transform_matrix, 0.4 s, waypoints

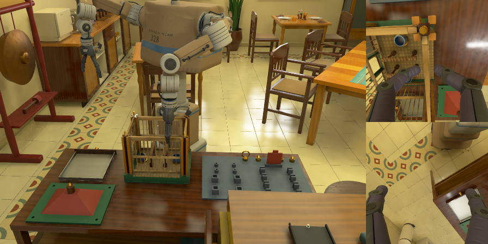R 345 -303 328, 0 -1 -100, 0 100 -1, 126, tips 0 -74 146, 0 74 147. L 452 339 217, 1 -5 -100, 81 59 -2, 21, tips 0 19 146, 0 -19 146. Base. Camera 1231 1073 854, -68 -57 -47, -64 77 -1
right matrix: -1.000 0.000 -0.005 0.345 0.000 1.000 -0.005 -0.303 0.005 -0.005 -1.000 0.328; gripper: 0.126; thumb: 0.000 -0.074 0.146; index: 0.000 0.074 0.147
left matrix: -0.591 0.807 0.011 0.452 0.805 0.591 -0.053 0.339 -0.050 -0.023 -0.999 0.217; gripper: 0.021; thumb: 0.000 0.019 0.146; index: 0.000 -0.019 0.146
base: 0.000 0.000 0.000

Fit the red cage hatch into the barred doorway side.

right matrix: -1.000 0.000 -0.004 0.345 0.000 1.000 -0.006 -0.303 0.004 -0.006 -1.000 0.328
left matrix: -0.591 0.807 0.011 0.453 0.805 0.591 -0.054 0.339 -0.049 -0.023 -0.999 0.236; gripper: 0.022
